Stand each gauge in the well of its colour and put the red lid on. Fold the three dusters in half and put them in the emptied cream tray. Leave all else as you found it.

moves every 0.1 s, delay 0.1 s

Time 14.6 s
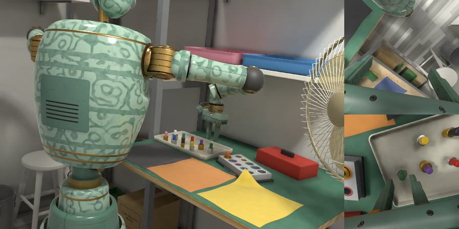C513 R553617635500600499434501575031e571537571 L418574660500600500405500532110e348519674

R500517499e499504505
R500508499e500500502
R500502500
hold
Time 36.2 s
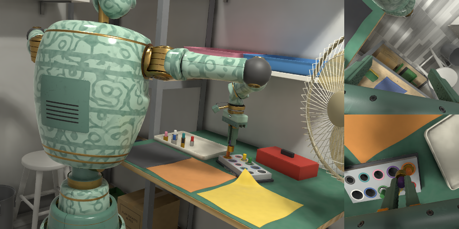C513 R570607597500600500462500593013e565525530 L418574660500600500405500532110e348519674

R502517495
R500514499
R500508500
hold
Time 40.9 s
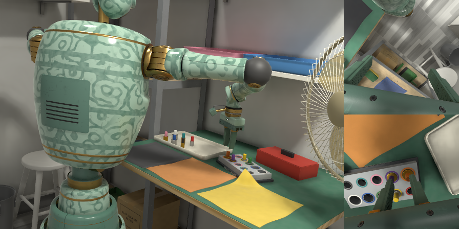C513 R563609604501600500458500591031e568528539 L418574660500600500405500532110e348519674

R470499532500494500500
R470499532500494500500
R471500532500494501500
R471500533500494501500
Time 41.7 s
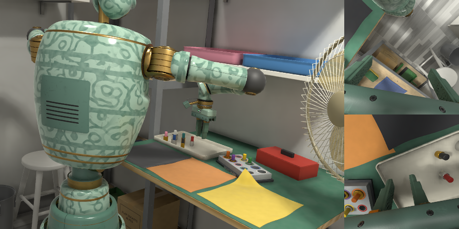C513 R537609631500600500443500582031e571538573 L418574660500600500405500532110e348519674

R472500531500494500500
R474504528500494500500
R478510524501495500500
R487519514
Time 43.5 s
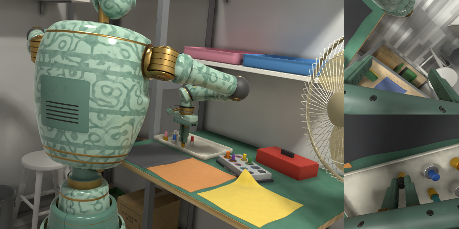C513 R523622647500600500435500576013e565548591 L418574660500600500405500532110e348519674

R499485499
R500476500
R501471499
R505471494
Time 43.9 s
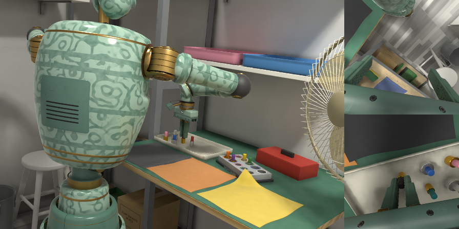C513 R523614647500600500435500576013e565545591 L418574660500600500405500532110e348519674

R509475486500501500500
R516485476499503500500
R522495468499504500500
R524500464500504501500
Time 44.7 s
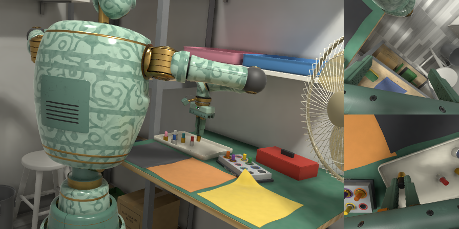C513 R540606623500600500442500582013e572534560 L418574660500600500405500532110e348519674

R524500464500505500500
R525500465500504500500
R525500465500504500500
R525500465500504499500
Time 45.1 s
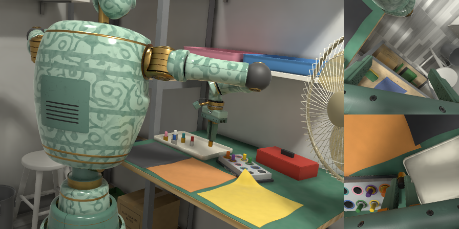C513 R552606608499600500448499585013e569529541 L418574660500600500405500532110e348519674

R524499464500504499500
R524499465500504500500
R525500465500505500500
R525500465500505500500e482490471
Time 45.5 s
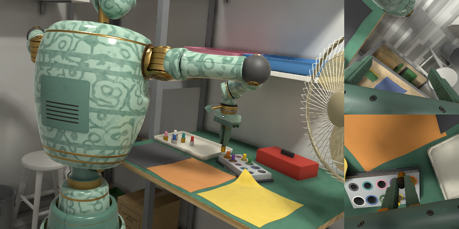C513 R563606593500600500453499588013e563522527 L418574660500600500405500532110e348519674

R525499465499504500500
R524499465499504500500
R525500464500504499500
R525500465500504499500
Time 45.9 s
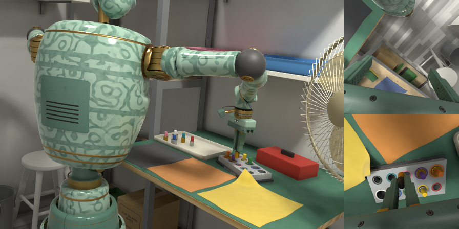C513 R574606578500600500458500591013e556518517 L418574660500600500405500532110e348519674

R524501466500504500500e487496486
R517508475500503500500
R510515485500502499500
R505517494
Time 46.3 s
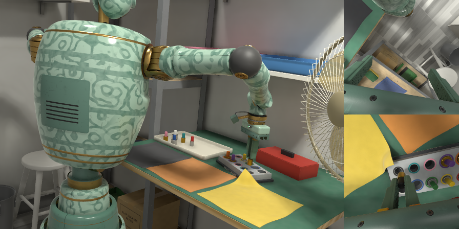C513 R581610567500600500463500593013e553517513 L418574660500600500405500532110e348519674

R502514499
R499508500
hold
R499500500
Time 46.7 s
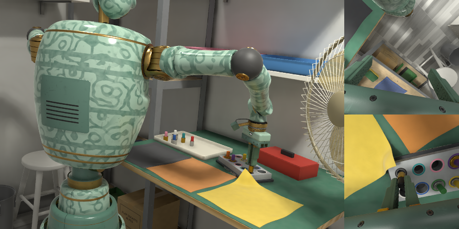C513 R582614567500600500463500593013e554518514 L418574660500600500405500532110e348519674

hold
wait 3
R499500498
R498501498
R499503499
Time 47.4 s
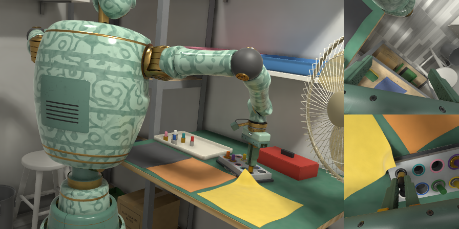C513 R582614566500600500463500593013e554518514 L418574660500600500405500532110e348519674

R500504500
R500505500
R500505500
R500505499
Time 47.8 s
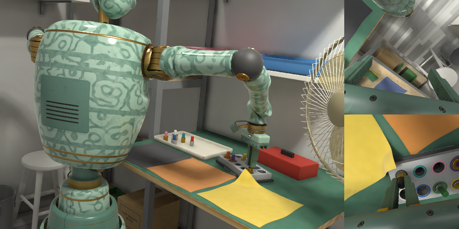C513 R581616567500600500463500593013e555519515 L418574660500600500405500532110e348519674

R500504499
R499504500
R499505500
R500505500
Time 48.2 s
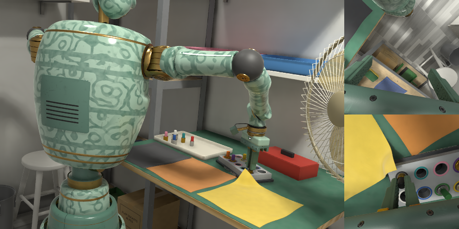C513 R581618566500600500463500593013e555520516 L418574660500600500405500532110e348519674

R500503500
R500501500
R500499500
hold
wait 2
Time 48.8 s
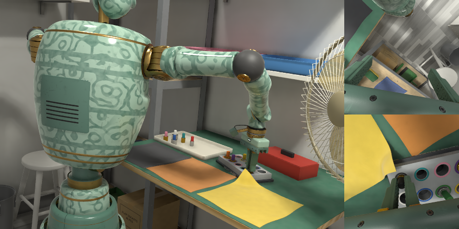C513 R581619567500600500463500593013e556520516 L418574660500600500405500532110e348519674

hold
hold
R499500500500500500518
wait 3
R500497499
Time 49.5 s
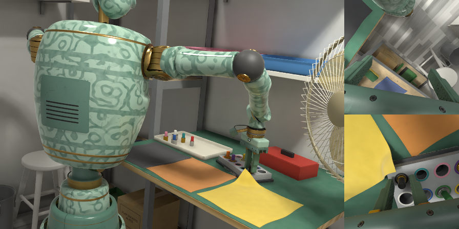C513 R581619567500600500463500593031e556520516 L418574660500600500405500532110e348519674

R500492499
R500487500
R500485500
R500487499
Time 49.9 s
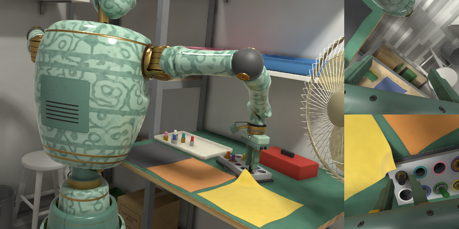C513 R581615567500600500463500593031e554518514 L418574660500600500405500532110e348519674

hold
hold
hold
hold
R499494501
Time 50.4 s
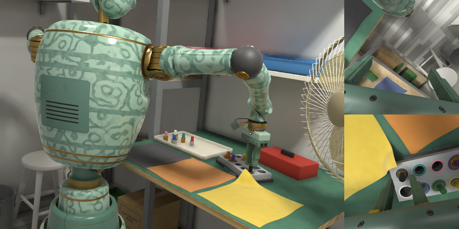C513 R581613566500600500463500593031e554517514 L418574660500600500405500532110e348519674

R498489503
R494490510500499501500
R490494520500498501500
R485497529500497500500
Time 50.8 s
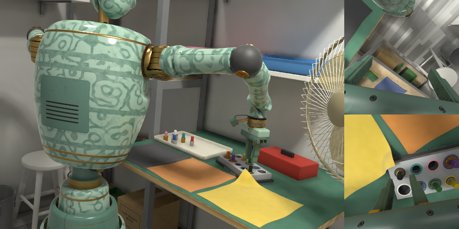C513 R580610569499600500462500592031e554517515 L418574660500600500405500532110e348519674

R483499535500496500500e515510517
R481499537500496500500e516513519
R481499537500496500500
R481499537500496500500
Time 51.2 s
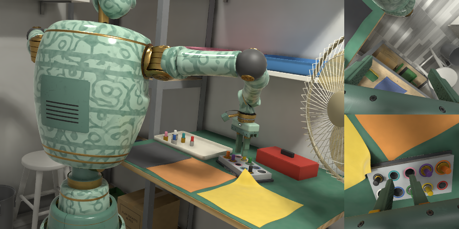C513 R572609584500600500457500590031e561521523 L418574660500600500405500532110e348519674

R481499537500496500500
R481500537500496500500
R481500537500496500500
R481499537500496501500
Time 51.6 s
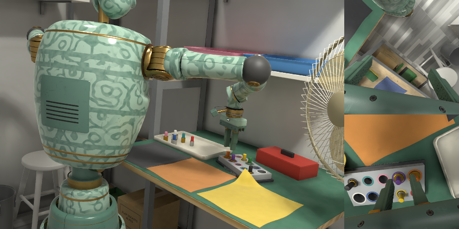C513 R564609600500600499452501588031e567526536 L418574660500600500405500532110e348519674

R481499537501496501500
R482499537501496500500
R482499537500496500500
R482499537500496500500
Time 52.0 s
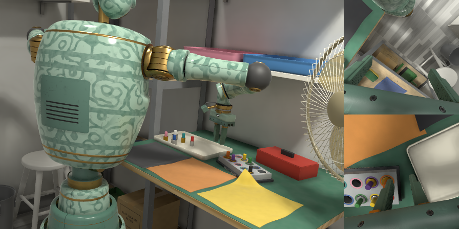C513 R555609616499600500447500585031e571533552 L418574660500600500405500532110e348519674

R481499537500496500500
R481500537500496500500e502509541
R481500537501496500500
R482499537501496500500
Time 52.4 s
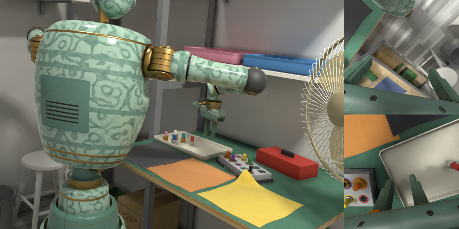C513 R547609632499600499442500581031e572537569 L418574660500600500405499532110e348519674

R481499537500496500500
R481499537500497500500
R482500536501497500500
R484505532501496500500
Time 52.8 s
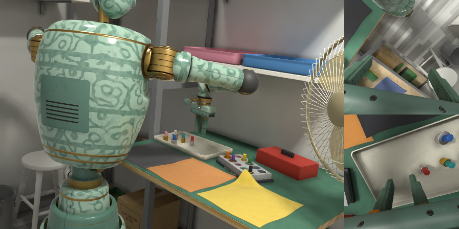C513 R538609648499600499438500578031e568540586 L418574660500600500405499532110e348519674

R487511526
R492519516
R497524506501499500500
R499522501
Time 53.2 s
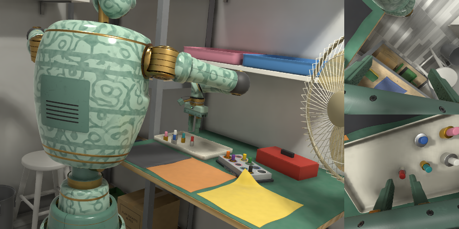C513 R534615657499600499435500576031e564545594 L418574660500600500405500532110e348519674

R500516499
R500508499
hold
hold
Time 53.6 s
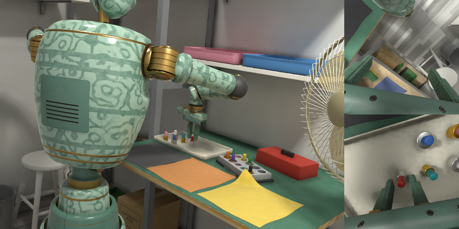C513 R534621657499600500435500576031e563547594 L418574660500600500405500532110e348519674

R500499500
R500500500500500500469
hold
hold
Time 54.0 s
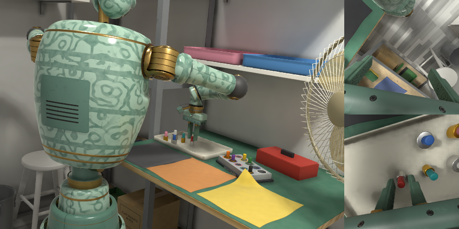C513 R534621657499600500435500576013e563547594 L418574660500600500405500532110e348519674

hold
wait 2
R500493500
R500486500
R499478500
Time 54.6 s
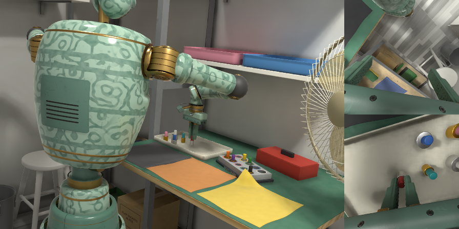C513 R534619657499600500435499576013e564546594 L418574660500600500405500532110e348519674

R500473498
R504470495500501500500
R509473490500502500500
R516484481499504500500
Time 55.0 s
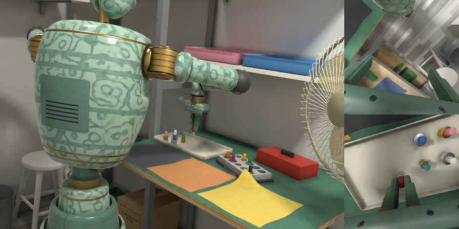C513 R535607655500600501436499577013e566540591 L418574660500600500405500532110e348519674

R522495473499505500500
R526499469500506500500
R527500469500506500500
R527500469500506500500
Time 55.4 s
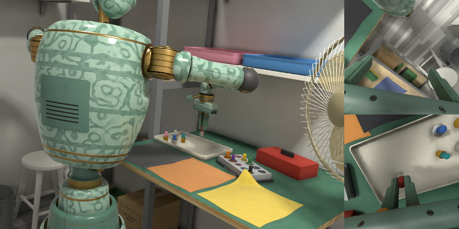C513 R546606644499600500442499582013e571537577 L418574660500600500405500532110e348519674

R527500470500506500500
R527499470499506499500
R526499469499506499500
R526500469500506500500
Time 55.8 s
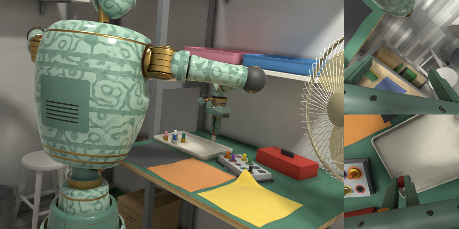C513 R558606631500600500450500587013e572534562 L418574660500600500405500532110e348519674

R527500470500506500500
R527499470500506500500
R526499469500506500500
R526500469499506500500
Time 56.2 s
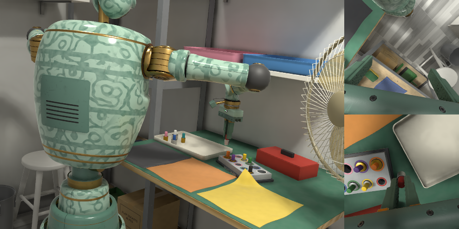C513 R570606618500600500458500591013e571531549 L418574660500600500405500532110e348519674

R525502472499506499500
R517510480500504499500
R509517489
R504517496500501500500
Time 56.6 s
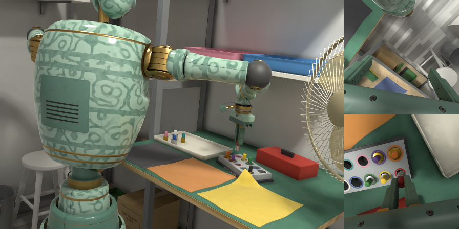C513 R578610609500600500463500593013e570529543 L418574660500600500405500532110e348519674

R501514499
R499508500
hold
hold
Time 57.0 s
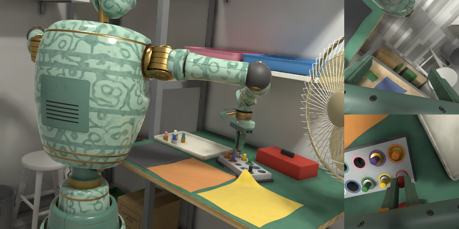C513 R578614609500600500464500593013e570530544 L418574660500600500405500532110e348519674

hold
R501499500
R503500501
R503501501
R502503501
R500504500
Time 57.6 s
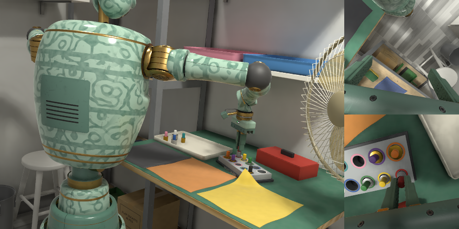C513 R579614610500600500464500593013e570530545 L418574660500600500405500532110e348519674

R500505500
R500505500
R500505500
R500504499
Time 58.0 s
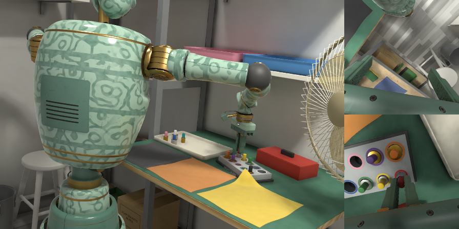C513 R579617610500600500464500593013e570531546 L418574660500600500405500532110e348519674

R499504499
R499505499
R500505500
R500503500
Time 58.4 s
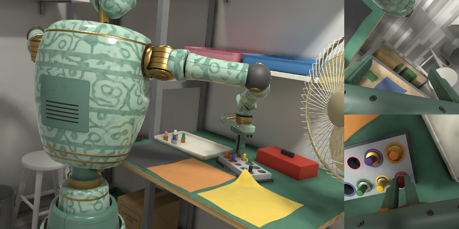C513 R579619610500600500463500593013e570531546 L418574660500600500405500532110e348519674

R500499500
hold
hold
hold
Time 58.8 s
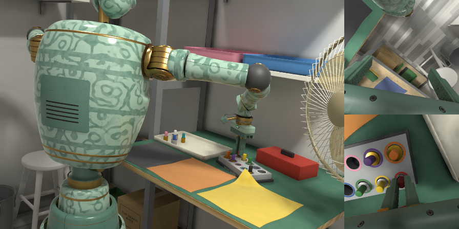C513 R579619610500600500463500593013e570531546 L418574660500600500405500532110e348519674

hold
hold
R499500500500500500518
hold
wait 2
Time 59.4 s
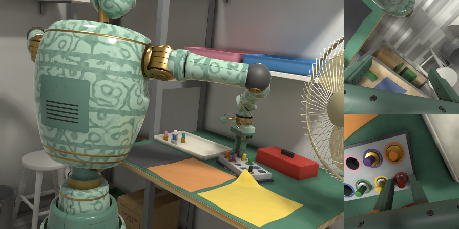C513 R579619610500600500463500593031e570531546 L418574660500600500405500532110e348519674

hold
R500495499
R500489499
R500486500
R500485500
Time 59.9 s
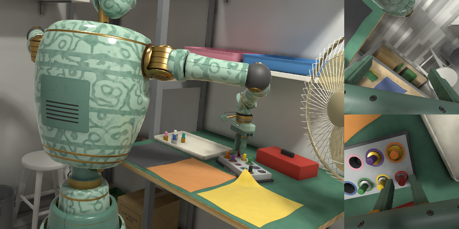C513 R579616610500600500464500593031e570530545 L418574660500600500405500532110e348519674

R500489499
hold
hold
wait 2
R499494500
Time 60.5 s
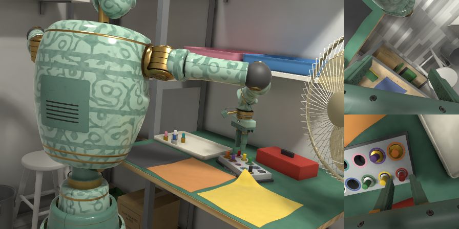C513 R579613610500600500464500593031e570530544 L418574660500600500405500532110e348519674

R497489502
R491490507500498500500
R482495513500497500500
R474498519500496500500
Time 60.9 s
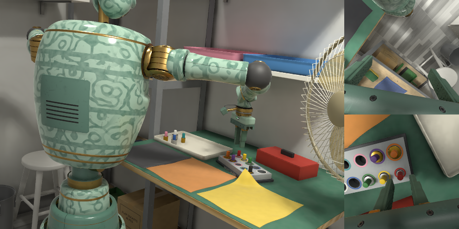C513 R576610612500600500462500592031e570530545 L418574660500600500405500532110e348519674

R470499523500495500500
R468499524500495500500
R467499524500495500500
R467499524500495500500
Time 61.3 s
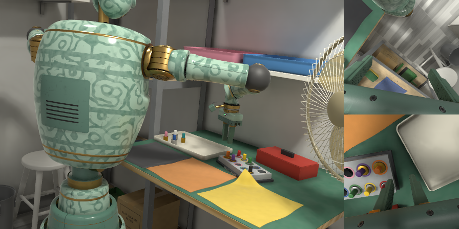C513 R563609621500600500456500590031e572534554 L418574660500600500405500532110e348519674

R467500524500495500500
R467500524500495501500
R468499524500495501500
R468499524500495500500e499506533
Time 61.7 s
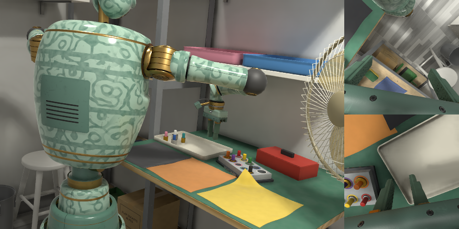C513 R549609631500600500449500586031e572538567 L418574660500600500405500532110e348519674

R468499524501495500500
R467499524501495500500
R467499524500495500500
R468499524500495500500
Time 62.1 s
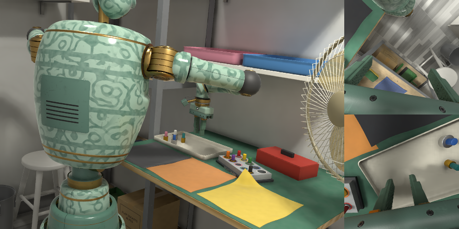C513 R535609641500600500443500582031e569541582 L418574660500600500405500532110e348519674

R468500524500495500500
R468500524500495500500
R468500524500496500500
R472505521501496501500
